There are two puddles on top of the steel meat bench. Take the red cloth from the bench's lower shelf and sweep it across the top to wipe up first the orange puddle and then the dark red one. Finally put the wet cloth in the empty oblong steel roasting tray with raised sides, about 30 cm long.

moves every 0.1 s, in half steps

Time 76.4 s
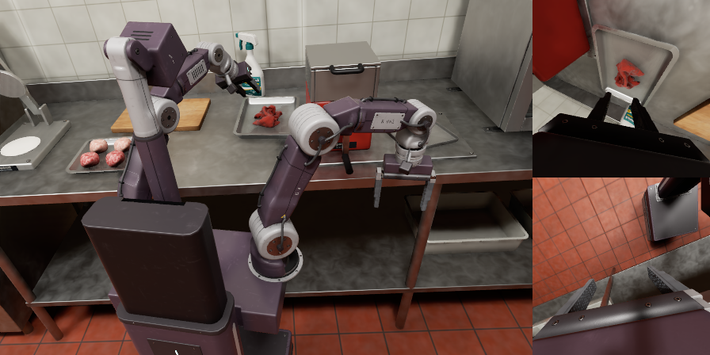C537 R579672440500600500402500518110e518598422 L477634558536572559407531519044e421605466

hold
hold
hold
hold
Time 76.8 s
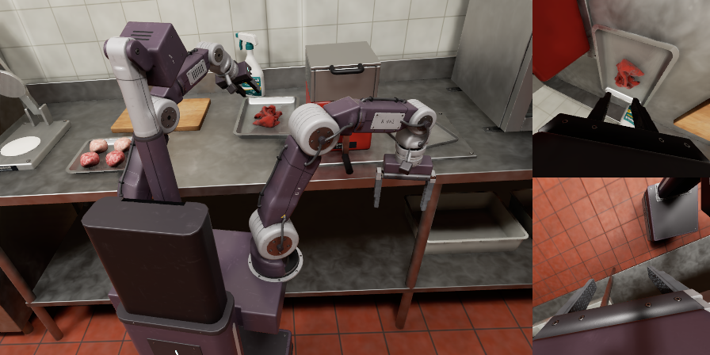C537 R579672440500600500402500518110e518598422 L477634558536572559407531519044e421605466

hold
hold
hold
hold
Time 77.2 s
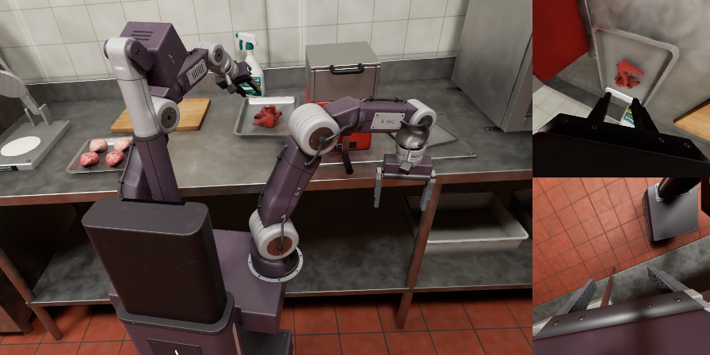C537 R579672440500600500402500518110e518598422 L477634558536572559407531519044e421605466

done
